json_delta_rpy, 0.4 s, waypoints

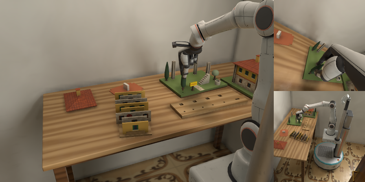R 650 -61 130, 1 0 -100, 96 -27 1, 5, tips 22 48 176, 22 86 178, 9 64 89, -14 60 80, -31 59 72. Base. Camera -329 565 621, 84 -30 -46, -35 -94 -3

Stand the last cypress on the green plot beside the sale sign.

{"arm": {"position": {"x": -2.8, "y": 0.9, "z": -8.0}, "rotation": {"roll": -0.2, "pitch": -1.8, "yaw": 0.0}, "grip": 0.00, "thumb": {"thumb_x": 0.6, "thumb_y": 7.0, "thumb_z": -1.9}, "index": {"index_x": 0.8, "index_y": -6.6, "index_z": -1.9}, "middle": {"middle_x": -0.1, "middle_y": 0.0, "middle_z": -0.1}, "ring": {"ring_x": -0.6, "ring_y": -0.4, "ring_z": 0.6}, "little": {"little_x": 0.5, "little_y": 0.0, "little_z": -0.1}}}
